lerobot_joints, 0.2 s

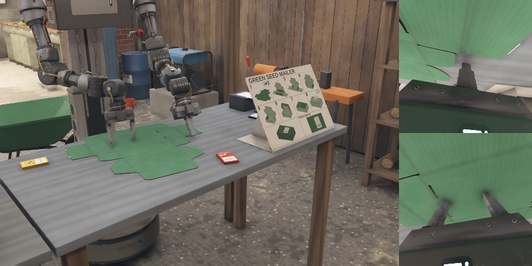R joints 18 0 -36 73 -6 -77 45, 514 -68 17, 24 -2 -97, 7 100 0, 80. L joints 22 1 -15 61 0 -52 10, 640 191 23, 52 -3 -86, 7 100 1, 0. Torso joints 928. Base. Camera 1937 -593 574, -79 50 -34, 54 84 -2
{"right_j1.pos": 18.3, "right_j2.pos": -0.4, "right_j3.pos": -36.0, "right_j4.pos": 72.5, "right_j5.pos": -5.6, "right_j6.pos": -76.8, "right_j7.pos": 45.5, "right_grip.pos": 72, "left_j1.pos": 21.7, "left_j2.pos": 0.9, "left_j3.pos": -14.5, "left_j4.pos": 61.2, "left_j5.pos": 0.1, "left_j6.pos": -51.6, "left_j7.pos": 10.5, "left_grip.pos": 0, "t1.pos": 927.8, "forward.pos": 0.0, "left.pos": 0.0, "turn_left.pos": 0.0}

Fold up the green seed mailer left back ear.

{"right_j1.pos": 18.6, "right_j2.pos": -0.7, "right_j3.pos": -36.4, "right_j4.pos": 70.1, "right_j5.pos": -5.4, "right_j6.pos": -75.1, "right_j7.pos": 45.6, "right_grip.pos": 73, "left_j1.pos": 22.5, "left_j2.pos": 0.4, "left_j3.pos": -15.0, "left_j4.pos": 58.6, "left_j5.pos": 0.6, "left_j6.pos": -49.9, "left_j7.pos": 10.5, "left_grip.pos": 1, "t1.pos": 927.0, "forward.pos": 0.0, "left.pos": 0.0, "turn_left.pos": 0.0}
